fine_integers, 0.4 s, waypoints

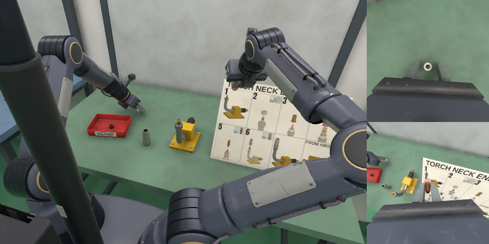R 490 -227 307, 60 23 -77, 36 -93 0, 14. L 660 223 20, 53 -26 -81, -44 -90 0, 44. Base. Camera -227 -261 662, 78 23 -59, 29 -96 1
48997,-22673,30653,-27926,-5243,-10144,1439,66012,22291,2033,27893,-6469,9032,4420,0,0,0

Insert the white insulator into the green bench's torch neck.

48982,-22674,30670,-27919,-5240,-10153,745,65994,22200,1816,27888,-6467,9051,1520,4,-22,-1
